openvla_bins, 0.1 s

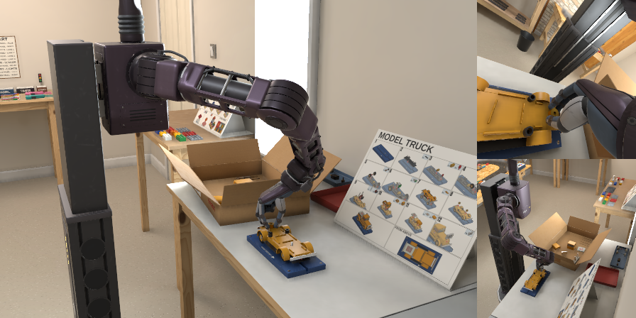R 86 171 1267, 1 96 27, -99 -3 13, 10, tips 13 26 104, 20 48 105, 5 51 105, -8 34 54, -18 33 48. Base. Camera 575, -1 -96 -28

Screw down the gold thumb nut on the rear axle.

128 128 129 128 165 139 0 128 128 128 128 128 128 128 128 128 128 128 128 128 128 127 128 128 128
